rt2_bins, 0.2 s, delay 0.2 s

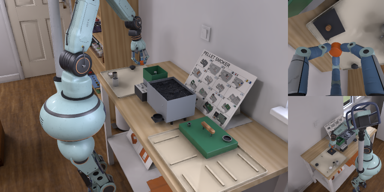R 416 163 179, 21 2 -98, -49 87 -9, 22, tips 0 -20 146, 16 10 146, -16 9 146. Base. Camera -185 -1200 786, 36 79 -50, 91 -41 -1

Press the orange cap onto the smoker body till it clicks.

0 109 91 142 127 129 126 241 128 128 128 128 128 128 128 128 128 128 128 128
